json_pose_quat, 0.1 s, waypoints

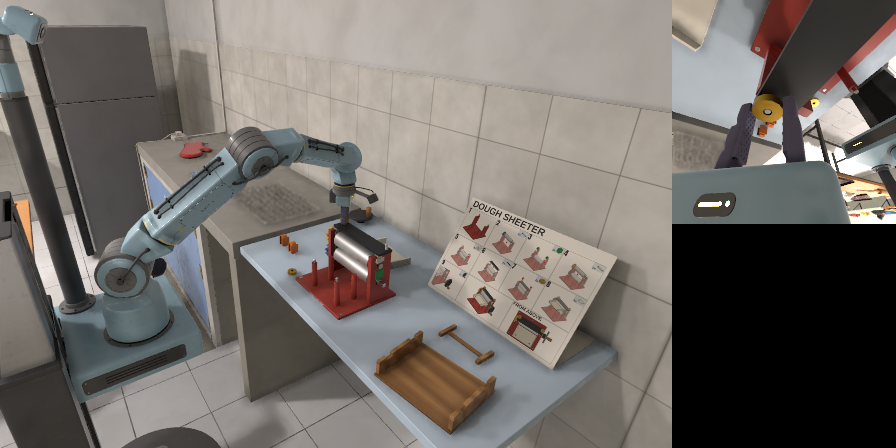R 675 -37 187, 0 -1 -100, -72 -70 1, 30. Base. Camera -29 -1004 752, 51 74 -44, 82 -57 1
{"arm": {"position": [0.675, -0.037, 0.187], "rotation": [0.007, 0.921, -0.390, 0.003], "gripper": 0.030}, "base": [0.000, 0.000, 0.000]}

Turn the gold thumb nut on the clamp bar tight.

{"arm": {"position": [0.673, -0.029, 0.188], "rotation": [0.005, 0.779, -0.627, 0.006], "gripper": 0.000}, "base": [0.000, 0.000, -0.001]}
